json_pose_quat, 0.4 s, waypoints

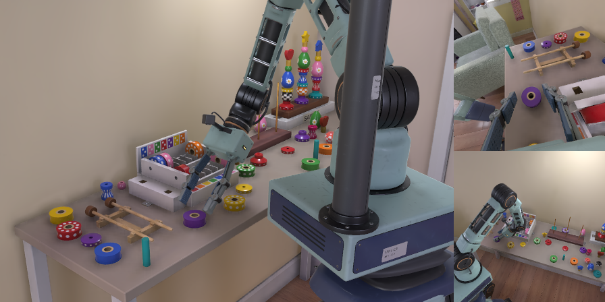R 367 178 55, -27 65 -71, 93 38 0, 66. Base. Camera -613 630 591, 82 -44 -36, -47 -88 1
{"arm": {"position": [0.367, 0.178, 0.055], "rotation": [0.318, -0.515, -0.767, -0.211], "gripper": 0.066}, "base": [0.000, 0.000, 0.000]}

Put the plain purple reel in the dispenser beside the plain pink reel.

{"arm": {"position": [0.367, 0.178, 0.028], "rotation": [0.317, -0.515, -0.768, -0.211]}}
